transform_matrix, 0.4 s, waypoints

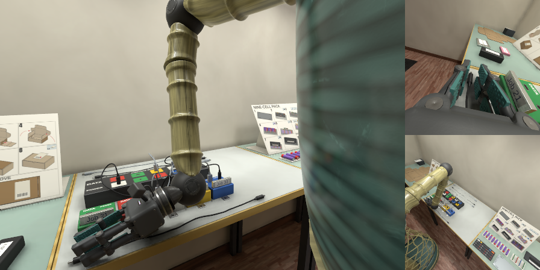R 544 81 809, 35 88 -31, 93 -37 0, 21. Base. Camera 153 178 1096, 65 -74 -20, -75 -66 -2
matrix: 0.118 0.930 0.348 0.544 0.292 -0.367 0.883 0.081 0.949 -0.003 -0.315 0.809; gripper: 0.021
base: 0.000 0.000 0.000

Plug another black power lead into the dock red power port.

matrix: 0.119 0.930 0.347 0.544 0.292 -0.367 0.883 0.081 0.949 -0.004 -0.315 0.809; gripper: 0.000
